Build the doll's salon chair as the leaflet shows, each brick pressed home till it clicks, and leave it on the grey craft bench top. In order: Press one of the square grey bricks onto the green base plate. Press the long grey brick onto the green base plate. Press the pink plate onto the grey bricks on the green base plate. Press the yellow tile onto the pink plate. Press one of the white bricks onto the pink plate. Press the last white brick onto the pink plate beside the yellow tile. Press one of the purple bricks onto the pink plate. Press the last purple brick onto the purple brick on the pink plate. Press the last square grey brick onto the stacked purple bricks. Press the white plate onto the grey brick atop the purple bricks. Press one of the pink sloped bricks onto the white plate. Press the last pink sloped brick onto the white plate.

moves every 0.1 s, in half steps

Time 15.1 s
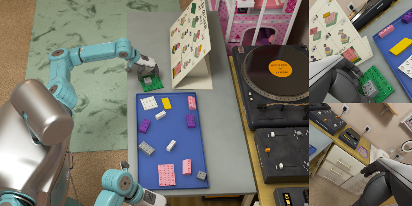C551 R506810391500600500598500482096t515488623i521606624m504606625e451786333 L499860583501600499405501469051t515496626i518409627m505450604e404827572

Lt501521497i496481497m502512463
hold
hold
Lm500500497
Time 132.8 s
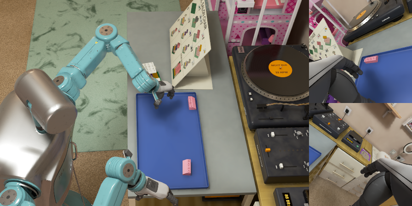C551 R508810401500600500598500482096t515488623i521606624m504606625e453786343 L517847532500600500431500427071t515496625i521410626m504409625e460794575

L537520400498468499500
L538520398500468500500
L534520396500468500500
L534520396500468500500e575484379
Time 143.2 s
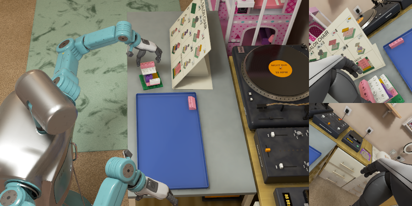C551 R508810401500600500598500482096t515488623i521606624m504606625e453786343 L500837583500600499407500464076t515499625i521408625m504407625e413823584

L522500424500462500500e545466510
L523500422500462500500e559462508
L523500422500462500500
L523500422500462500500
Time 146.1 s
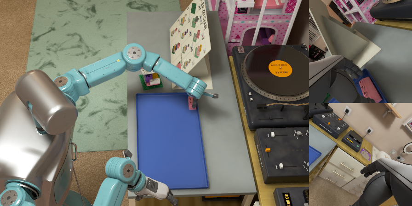C551 R508810401500600500598500482096t515488623i521606624m504606625e453786343 L551862551500600500504500400066t515493625i521413626m504411625e485797550

L500526500
L500524500i500499500e503504495
L500516500
L500508500501500498500
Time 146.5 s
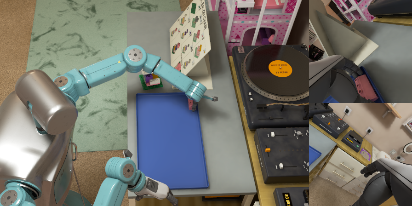C551 R508810401500600500598500482096t515488623i521606624m504606625e453786343 L551866551500600500504500400070t515496625i521411626m504411625e485798549

L499506497
L498504495
L498500490
L499500488
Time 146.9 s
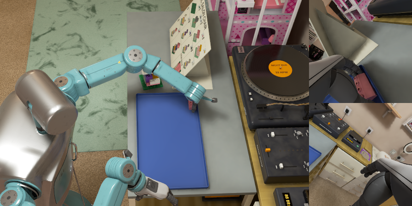C551 R508810401500600500598500482096t515488623i521606624m504606625e453786343 L550867550500600500504500400070t515496625i521411626m504411625e486799549

L498500490
hold
L501500503
hold
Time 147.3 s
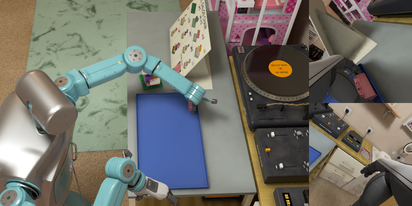C551 R508810401500600500598500482096t515488623i521606624m504606625e453786343 L550867549500600500504500400070t515496625i521411626m504411625e486799549

L499498502
hold
hold
hold
L501502503t500499500i500502500m500503500
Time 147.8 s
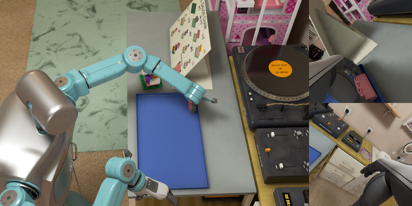C551 R508810401500600500598500482096t515488623i521606624m504606625e453786343 L550867549500600500504500400070t515496625i521411626m504411625e486799549

Lt500493500i500504500m500505500
L501502503t500491500m500505500
Lt500497500i500504500m500505500
L500500500t500502500i500504500m500501500
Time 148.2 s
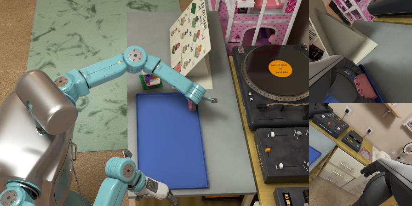C551 R508810401500600500598500482096t515488623i521606624m504606625e453786343 L550867549500600500504500400061t515491625i521414626m504415625e486799549

L500496500t500495500m500502500
L500484500t501476497i499512499m500506499
L498468499t503461492i499521497m500512498
L495454502500504500500t503459490i499525496m500514497
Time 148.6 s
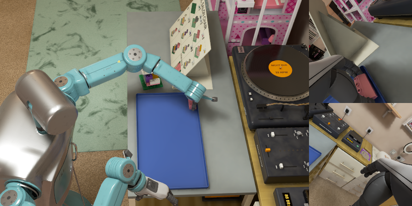C551 R508810401500600500598500482096t515488623i521606624m504606625e453786343 L550864549500600500504500400058t515489625i521416626m504416625e485797550

L489448503500508500500t503460489i500527495m500517497
L473452508500518500500t502463491i500525496m500516497
L459458513500528500500t502467493i500523497m501514498
L450460519499534502500t501473494i499519497m501511498e441474566
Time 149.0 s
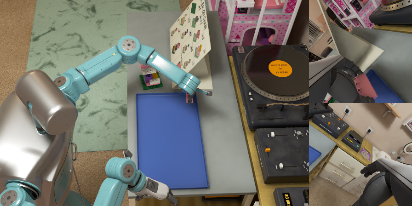C551 R508810401500600500598500482096t515488623i521606624m504606625e453786343 L545854551501600500491500400057t515489625i521416626m504416625e478792558

L446460517499536502500t501479497i499515499m500509499e433484567
L444460516499536502500t501483498i499511499m500508499e429496567
L443460518500536500500t501486498i500509499m500507499e426508558
L445458519500538500500t501487499i500508499e424514555
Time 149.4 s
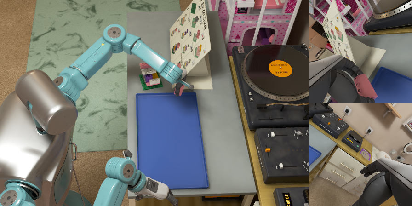C551 R508810401500600500598500482096t515488623i521606624m504606625e453786343 L535846554501600500468500405058t515490624i521417626m504416625e464791572

L445460519499538502500t501484498i500510499
L448466522501536503500t501478498i500513499m500509499
L450472526502536501500t501475497i500515499
L452482531500538500500t501474496m500510498
